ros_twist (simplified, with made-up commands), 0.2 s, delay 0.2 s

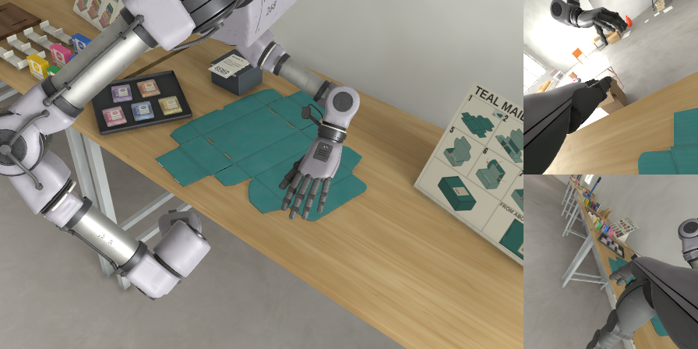R -24 -275 970, -13 16 -98, -63 75 21, 96, tips 15 -12 123, 26 105 124, 5 106 125, -16 106 122, -40 102 103. L 132 43 927, 0 -7 -100, 3 100 -7, 30, tips 55 -104 74, 30 -143 97, 5 -153 102, -20 -145 97, -44 -121 87. Base. Camera 504 -922 1915, -34 66 -67, 89 46 0

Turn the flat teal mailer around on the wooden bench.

right_twist: {linear: {x: 0.000, y: 0.000, z: 0.000}, angular: {x: 0.00, y: 0.00, z: 0.00}}
right_gripper: {position: 0.096}
right_thumb: {thumb_x: 0.000, thumb_y: 0.000, thumb_z: 0.000}
right_index: {index_x: 0.000, index_y: 0.000, index_z: 0.000}
right_middle: {middle_x: 0.000, middle_y: 0.000, middle_z: 0.000}
right_ring: {ring_x: 0.000, ring_y: 0.000, ring_z: 0.000}
right_little: {little_x: 0.000, little_y: 0.000, little_z: 0.000}
left_twist: {linear: {x: 0.000, y: 0.000, z: 0.000}, angular: {x: 0.00, y: 0.00, z: 0.00}}
left_gripper: {position: 0.030}
left_thumb: {thumb_x: 0.000, thumb_y: 0.000, thumb_z: 0.000}
left_index: {index_x: 0.000, index_y: 0.000, index_z: 0.000}
left_middle: {middle_x: 0.000, middle_y: 0.000, middle_z: 0.000}
left_ring: {ring_x: 0.000, ring_y: 0.000, ring_z: 0.000}
left_little: {little_x: 0.000, little_y: 0.000, little_z: 0.000}
cmd_vel: {linear: {x: 0.021, y: 0.110}, angular: {z: -0.62}}
